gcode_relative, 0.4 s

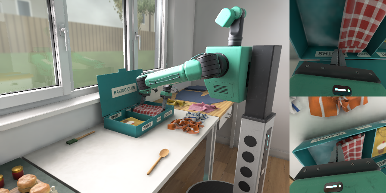R 524 74 94, 1 24 -97, -20 95 24, 2. L 728 118 93, 17 20 -96, -19 97 17, 3. Base. Camera -438 1191 543, 70 -67 -24, -69 -73 0

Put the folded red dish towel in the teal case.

T1 G91 G1 X1.2 Y-4.7 Z-3.5 A0.0 B0.0 C0.0 S0.0
T2 G91 G1 X1.3 Y-4.6 Z-3.3 A0.0 B0.0 C0.0 S5.0
